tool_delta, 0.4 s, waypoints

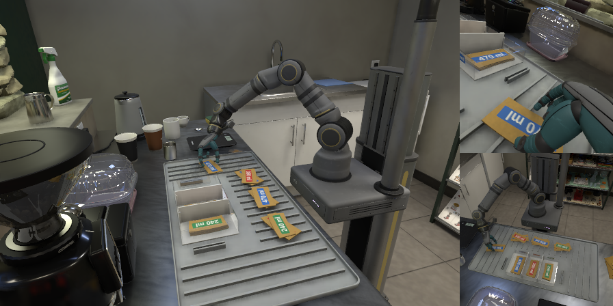R -93 477 1003, 19 91 -36, -90 1 -44, 32, tips 13 9 104, 13 70 105, 5 37 62. Base. Camera 509, -1 40 92, 100 3 0

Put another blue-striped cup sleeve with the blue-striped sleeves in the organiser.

R497500508500499499498t500502500i500498500m500500499 B500500500
